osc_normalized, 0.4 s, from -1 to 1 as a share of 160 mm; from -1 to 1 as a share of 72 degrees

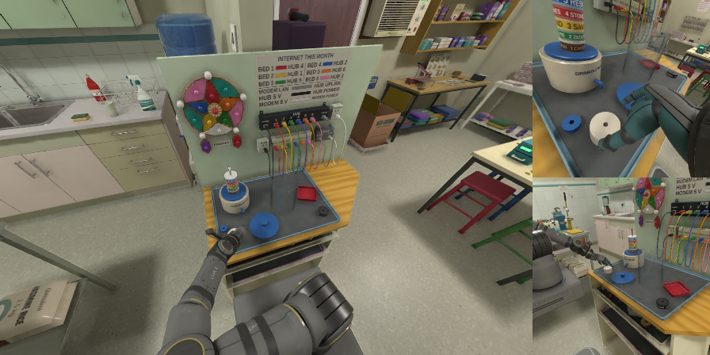R 422 140 66, 50 20 -85, 37 -93 0, 49, tips 13 -3 104, 13 81 106, 6 37 62. Base. Head -18 44. Camera 17 135 765, 68 -22 -69, -31 -95 0

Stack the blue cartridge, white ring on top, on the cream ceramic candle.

[0.230, -0.113, 0.430, 0.001, 0.001, 0.039, -0.21, 0.000, 0.000, 0.000, 0.000, 0.000, 0.000, 0.000, 0.000, 0.000, 0.000, 0.000, 0.000, 0.000, 0.000]
